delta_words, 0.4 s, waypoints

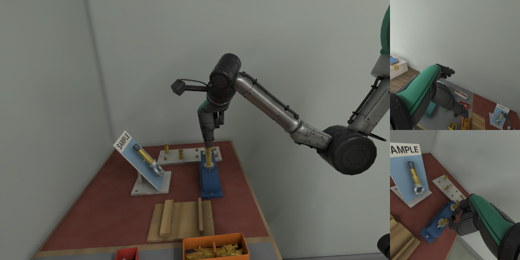R 19 246 617, -1 100 1, -25 -1 97, 5, tips 16 32 124, 16 60 126, 6 44 70, -10 42 62, -21 41 55. L 128 -171 146, -53 60 60, 78 8 62, 96, tips 15 12 123, 21 -106 124, 4 -106 125, -13 -107 122, -28 -104 102. Base. Camera 398, -2 33 94, 100 7 0

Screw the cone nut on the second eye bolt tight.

R right 0 open 6t494497500i506504500m500500500r500500500l500500500 L right 0 B500500500
